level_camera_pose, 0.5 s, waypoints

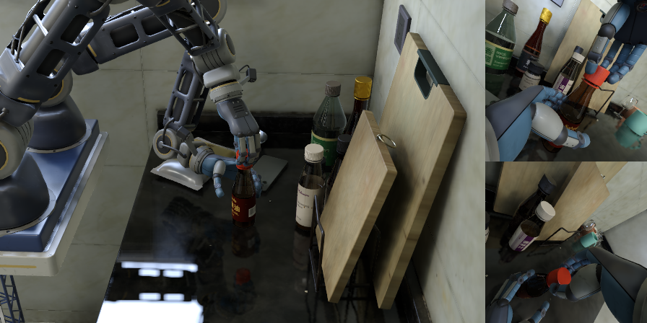R 11 636 1029, 0 100 0, 52 0 -86, 26, tips 13 19 104, 18 57 106, 3 58 105, -10 52 102. L -2 724 1033, 25 18 -95, -97 2 -25, 66, tips 12 0 104, 18 -79 105, 4 -79 105, -11 -79 102. Camera 807, 0 54 84, 100 -1 0
R503659507500600500552500414026t500500500i500500500m500500500r500500500 L500681508525518405403502475066t500500500i500500500m500500500r500500500

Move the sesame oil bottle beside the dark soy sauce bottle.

R503641507500600500558500419010t502519495i499487496m500493498r500499500 L499681508m500499500
